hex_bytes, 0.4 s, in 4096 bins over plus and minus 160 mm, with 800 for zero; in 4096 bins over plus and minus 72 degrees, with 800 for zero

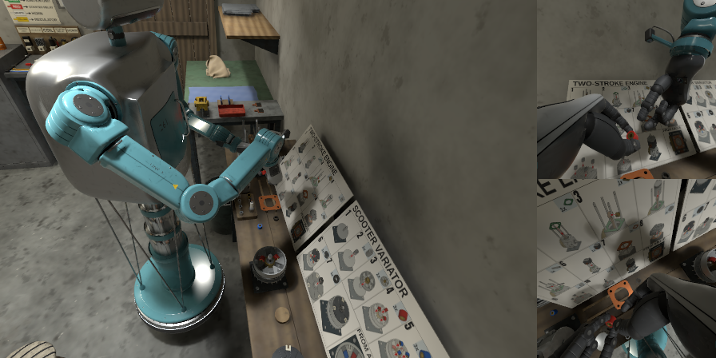R 33 654 781, -26 62 73, 44 76 -49, 9, tips 15 30 125, 16 63 126, 6 44 74. L 19 675 817, 43 62 -66, -90 38 -23, 6, tips 16 -31 125, 16 -60 126, 7 -44 65. Base. Camera 836, 4 66 75, 100 -6 0

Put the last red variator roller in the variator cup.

8097FD877800800800D767F17C58007F584B800800800800800800800800800800FFF800800800800800800800800800800800800
